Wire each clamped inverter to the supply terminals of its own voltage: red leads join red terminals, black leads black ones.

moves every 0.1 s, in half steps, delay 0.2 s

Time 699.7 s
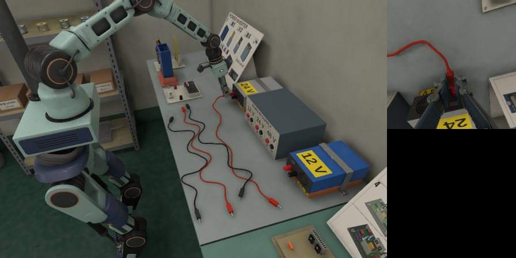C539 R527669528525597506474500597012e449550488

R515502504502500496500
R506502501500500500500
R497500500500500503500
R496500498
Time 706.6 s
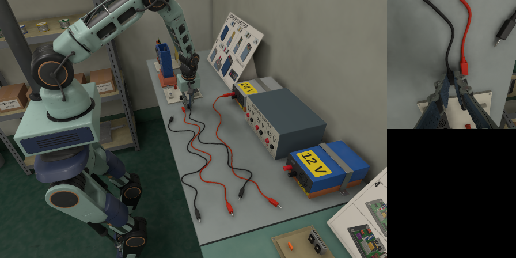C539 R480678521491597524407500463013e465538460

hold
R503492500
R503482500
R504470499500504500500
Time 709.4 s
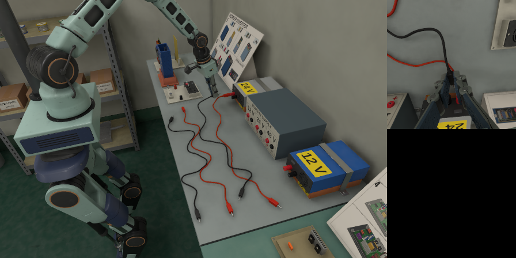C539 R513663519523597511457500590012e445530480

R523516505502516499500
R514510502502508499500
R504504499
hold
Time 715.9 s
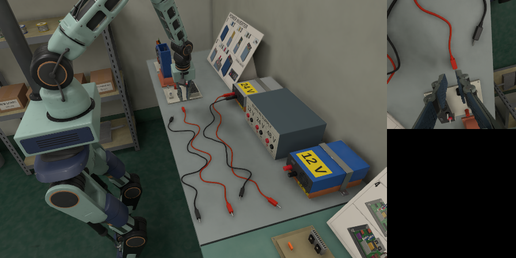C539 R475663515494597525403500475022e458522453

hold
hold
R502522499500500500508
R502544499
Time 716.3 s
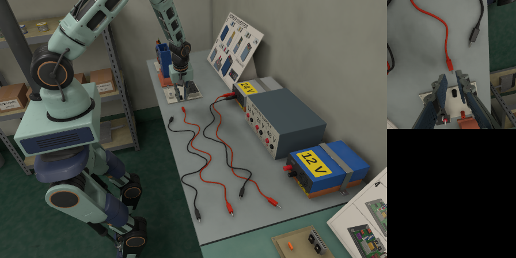C539 R474664514493597525404500473022e457522454

R502556499
R500556500
R500544500
R500528500
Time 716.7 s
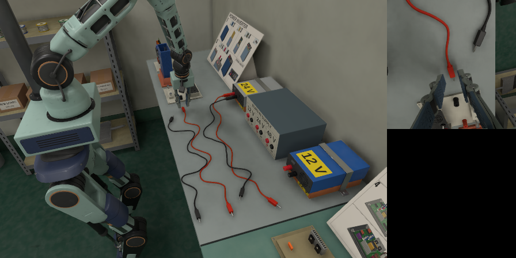C539 R474673514493597525404500473030e461528456

R500512500
R500504500
hold
hold
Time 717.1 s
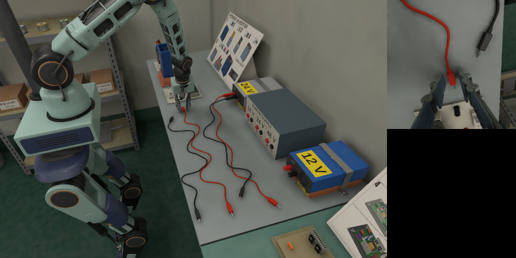C539 R474678514493597525404500473030e463533458

R500502500500500500490
R500502500500500500490
R500502500500500500490
R500502500500500500479
hold
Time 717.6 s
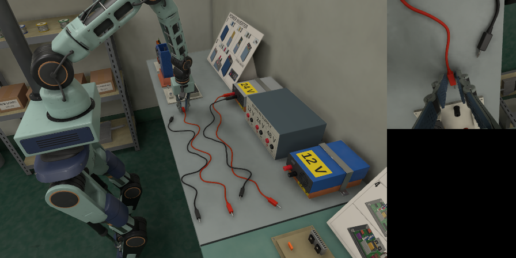C539 R474678514493597525404500472020e463533458

R500500500
hold
hold
R502496499
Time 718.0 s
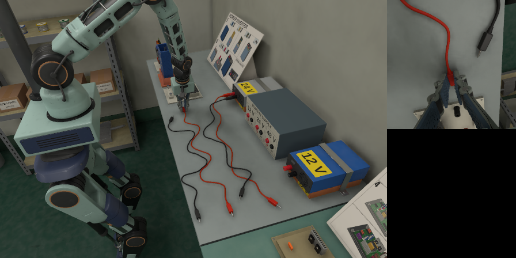C539 R474678514493597525404500472012e463533458

R502488499
R503476498501504502500
R505464497500510500500
R510450493500518500500
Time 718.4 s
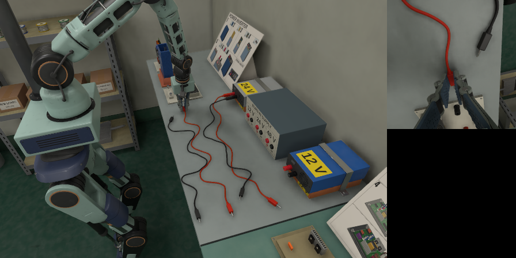C539 R474677514493597525404500473012e463532458

R515442490500528500500
R524444483500536500500
R531456475498538501500
R541472471498538501500
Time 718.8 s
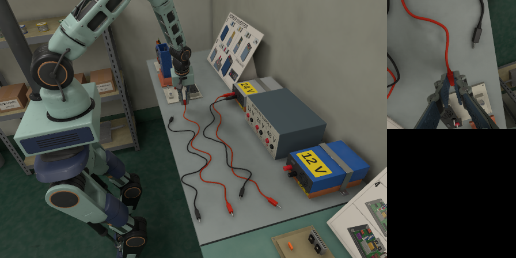C539 R477666512498597526401500489012e458524455

R547488466500538500500
R550498467502538499500
R551500464500540500500
R549500465500538500500
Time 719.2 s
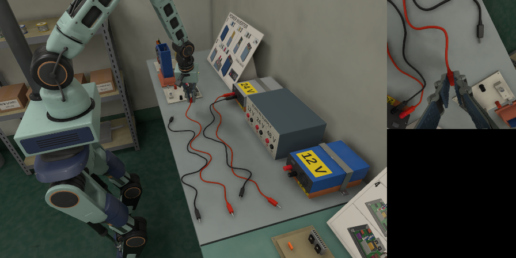C539 R486660506505597525402500519012e455518452

R550500467499538498500
R552502466499538498500
R550502467499538498500
R551502464500540500500
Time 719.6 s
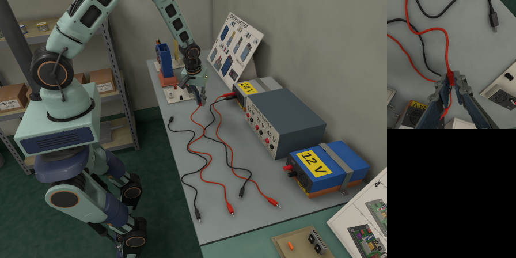C539 R497661498512597523411500546012e455518451

R549500465500538500500
R550500467499538498500
R550500467499538498500
R552502466499538498500e499514523
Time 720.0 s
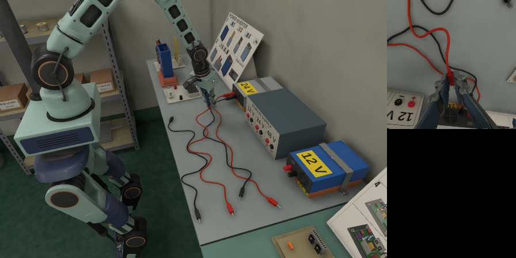C539 R509661491518597519429500570012e455519453

R552502466500538500500e500516524
R552506470500538500500
R555510473499540498500
R550518484499532498500
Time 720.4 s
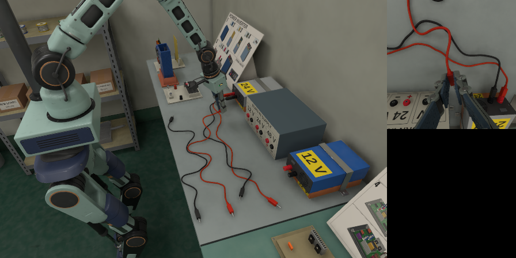C539 R520661483523597513452500588012e455522457

R545524495499524498500
R533522498499514498500
hold
R503502500
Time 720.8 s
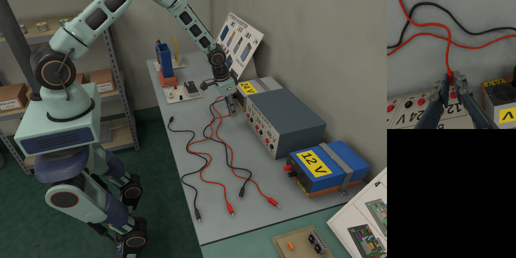C539 R531666481525597507473500596012e458530463

hold
hold
R500500500501500502500
R502500499
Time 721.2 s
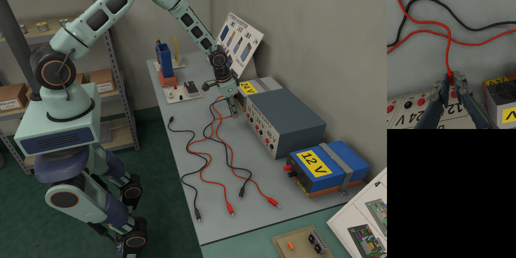C539 R532666481525597506474501596012e458532464

R510506497
R520512498500502500500
R523512498
R522508499
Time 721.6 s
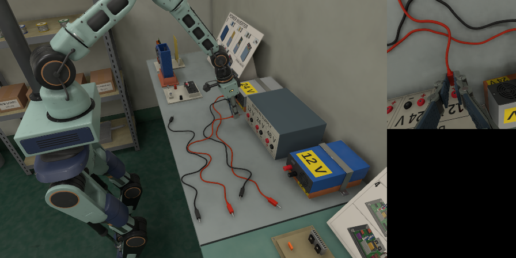C539 R533667480525597507474500597012e459533464

R517504500500500500500
R516502501
R511500502
R511498502
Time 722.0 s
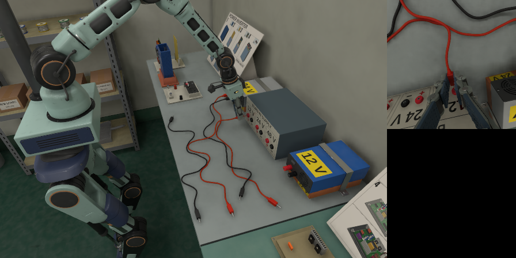C539 R538669480524597506475500597012e462537464

R507500503
hold
hold
R512500504
R521500505500500497500
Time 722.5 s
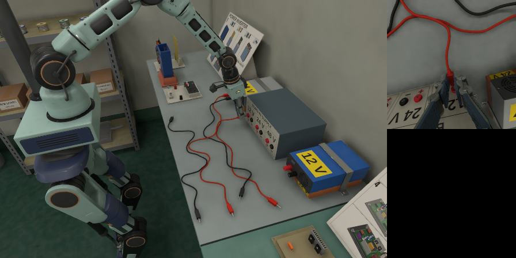C539 R539669481524597506475500597012e462538464

R526502506501500494500
R526502506501500494500
R535502507503500493500
R539504509503500493500
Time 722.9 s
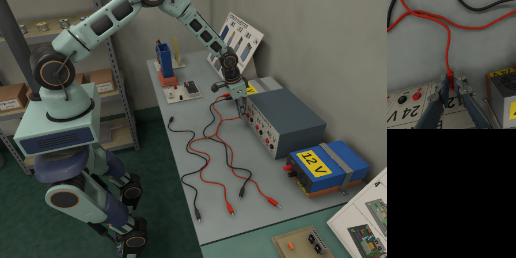C539 R541669481525597506475500597012e463539464

R533504508503500490500
R533504508502500486500
R523504505501500492500
R515502504500500497500
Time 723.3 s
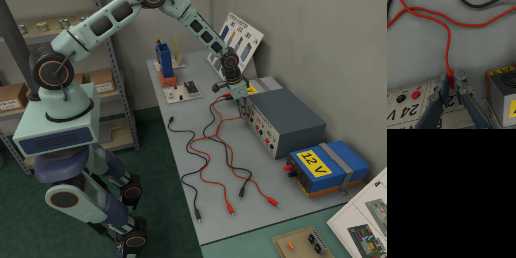C539 R542669482526596507475500597012e464540464

R506500501500500500500
R497500500500500503500
R496498498
hold
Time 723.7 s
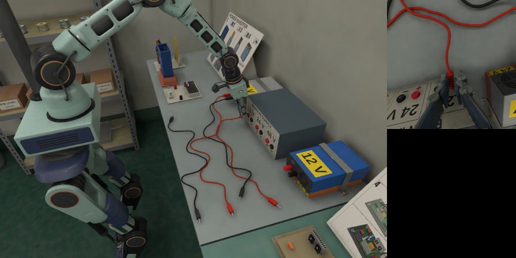C539 R542669482525597507475500597012e463539464

R496500498
hold
R496500498498500501510
hold
R497500500
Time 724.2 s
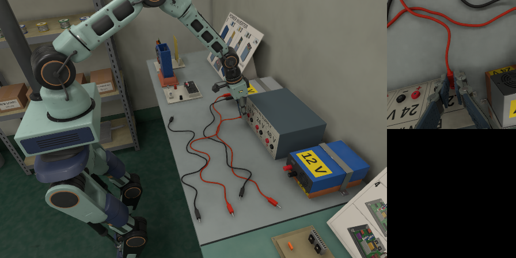C539 R542669482525597507475500597012e463539464

hold
R503500500
R500494500
R496486498
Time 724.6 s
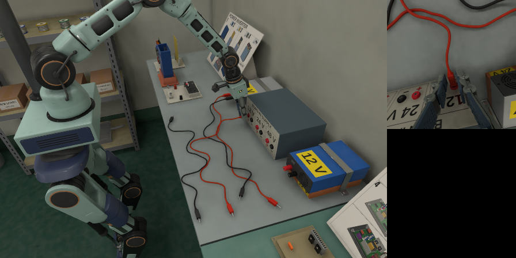C539 R541669481524597506475500597022e463539464

R489474498
R479464498500496500500
R453462504500486500500
R427468508500476500500
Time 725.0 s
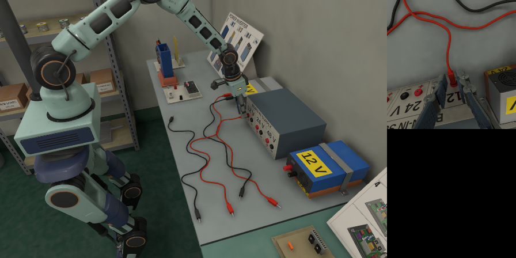C539 R540665481524597506474500597022e462537464

R409480513501468502500
R402494518501462502500
R403500519500462500500
R402502521498462501500
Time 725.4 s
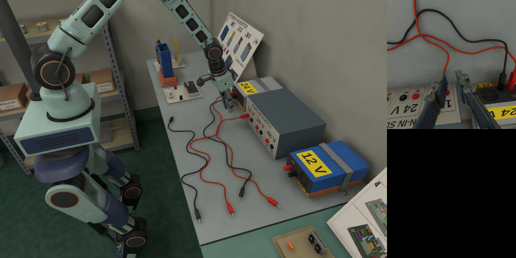C539 R523659483523597512456500590022e456524459

R399500520500460503500
R403500519501462502500
R403500519501462502500
R402500518501462502500
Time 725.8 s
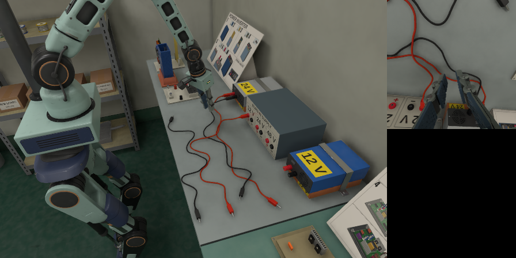C539 R502659487519597518431500573022e451516454

R403502519500462500500
R405502518500462500500
R403510519500462503500
R411518516500464503500
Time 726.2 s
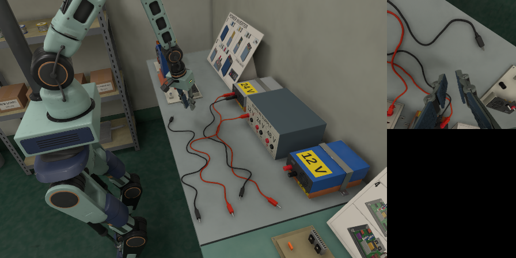C539 R480659491514596523413501550022e448511450

R424520514501472502500
R442518512501482502500
R469512505501490502500
hold
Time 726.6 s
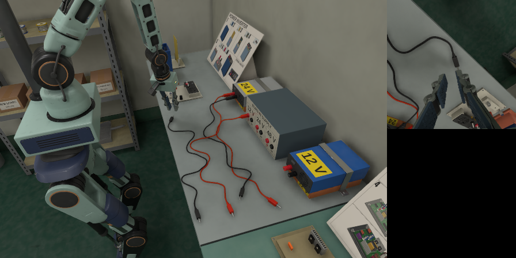C539 R462663494508596525404500528022e447511451

R500500500
hold
hold
hold
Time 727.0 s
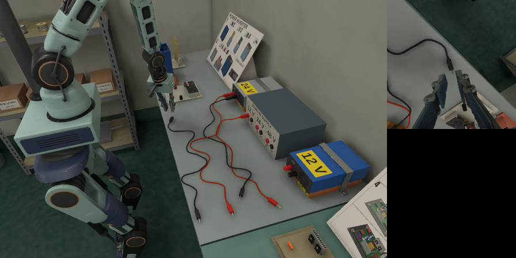C539 R459664495506596526403500525022e448512452

R500522500499502498508
R500544500
R500556500498500501500
R500556500
R500546500
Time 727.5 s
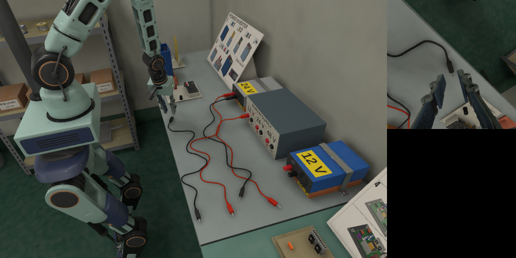C539 R459668495507597525403500526030e450516455

R500528500
R500512500
hold
hold
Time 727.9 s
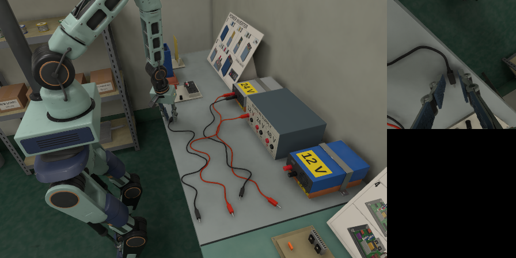C539 R460678495506597525403500526030e456524459

R500502500500500500470
hold
hold
hold
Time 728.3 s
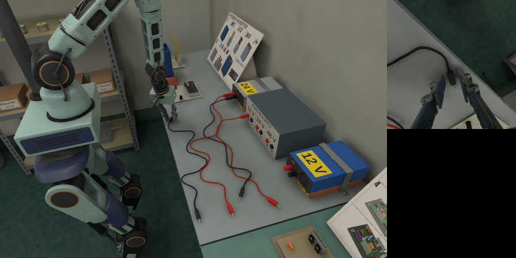C539 R459678495507597525403500526029e456525459

hold
hold
R500496500
R502488499
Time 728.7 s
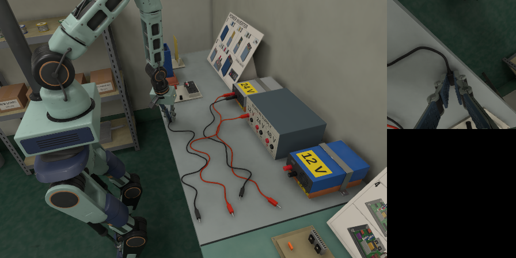C539 R459678495506597525403500526012e457525459

R504476499500502500500
R506464498500506500500
R515446494500514500500
R529428489500522500500
